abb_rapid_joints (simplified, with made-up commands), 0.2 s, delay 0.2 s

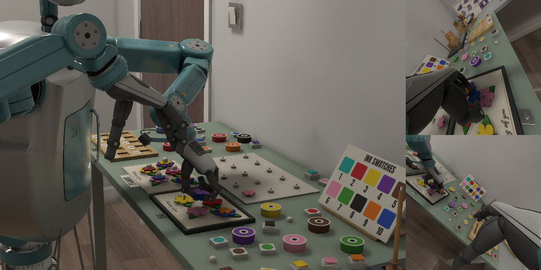R joints 110 97 -70 136 -76 75 -168, 362 -325 263, 0 0 -100, 86 50 0, 96, tips 15 -12 123, 21 106 124, 4 106 125. L joints 97 26 -109 126 37 -68 85, 420 18 38, 0 1 -100, -87 50 1, 13, tips 17 -26 107, 17 -65 107, 6 -44 70. Torso joints 242. Base. Camera 562 -1302 564, -10 96 -27, 99 10 0
T_ROB_R: MoveAbsJ [110.4,97.5,-69.8,136.1,-76.0,74.9,-168.2], v10, fine, tool0;
T_ROB_R: g_MoveTo 96.0;
T_ROB_R: Set_thumb [15.0,-12.0,123.1];
T_ROB_R: Set_index [21.2,105.6,124.3];
T_ROB_R: Set_middle [4.0,106.3,125.3];
T_ROB_L: MoveAbsJ [96.8,26.1,-109.2,126.0,36.6,-68.1,84.7], v10, fine, tool0;
T_ROB_L: g_MoveTo 13.0;
T_ROB_L: Set_thumb [17.1,-26.5,106.6];
T_ROB_L: Set_index [17.5,-65.5,107.4];
T_ROB_L: Set_middle [6.2,-43.5,70.4];
Set_torso [242.1];
Set_base [0.0,0.0,0.0];

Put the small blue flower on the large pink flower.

T_ROB_R: MoveAbsJ [110.4,97.5,-69.9,136.1,-76.0,74.8,-168.2], v10, fine, tool0;
T_ROB_L: MoveAbsJ [95.2,23.7,-109.0,125.0,35.3,-69.4,85.9], v50, fine, tool0;
T_ROB_L: g_MoveTo 11.7;
T_ROB_L: Set_thumb [17.0,-27.1,106.2];
T_ROB_L: Set_index [17.3,-63.9,106.9];
T_ROB_L: Set_middle [6.2,-43.5,70.8];
